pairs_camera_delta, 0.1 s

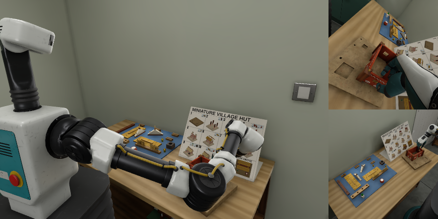R 241 270 888, 2 93 36, -65 -26 72, 13, tips 15 27 124, 15 67 126, 6 44 74, -10 40 66, -21 39 59. Base. Camera 665, -5 -94 -33

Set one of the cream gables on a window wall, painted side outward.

position x=-2 y=-22 z=-5 rotation rx=+0.0 ry=+0.9 rz=+0.4 grip=+1 thumb thumb_x=+0 thumb_y=-1 thumb_z=+0 index index_x=+0 index_y=+1 index_z=+0 middle middle_x=+0 middle_y=+0 middle_z=+0 ring ring_x=+0 ring_y=+0 ring_z=+0 little little_x=+0 little_y=+0 little_z=+0 | base forward=+0 left=+0 turn_left=+0.0
